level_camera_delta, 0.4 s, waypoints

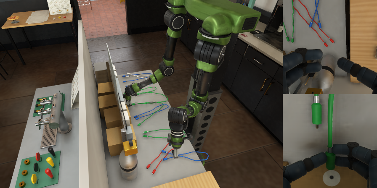R -149 1193 1200, -7 100 -3, 33 -1 -95, 7, tips 0 -12 126, 12 11 129, -12 13 130. L 151 878 543, -4 98 17, 5 17 -98, 23, tips 0 20 129, 12 -19 131, -12 -19 130. Base. Camera 1229, -1 66 75, 100 2 0

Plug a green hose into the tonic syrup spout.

R480499494500500500493t500515490i500487493m500485491 L500500499500500500501t500500500i500500500m500500500 B500500500
